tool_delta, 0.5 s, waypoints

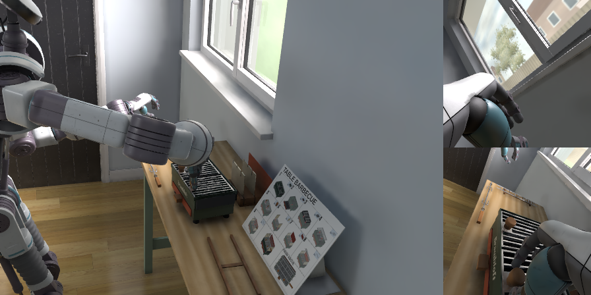R -45 893 1555, 0 100 1, 3 -1 100, 17, tips 15 33 153, 30 85 155, 9 55 87. L -291 869 2216, 39 69 61, -36 73 -59, 24, tips 22 -36 153, 30 -80 155, 6 -81 155. Base. Camera 1053, 3 43 90, 100 -7 0

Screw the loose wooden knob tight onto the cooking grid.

R500500499499499501483t496520499i506480498m500500500 L500501501t500500500i500499500 B501500500
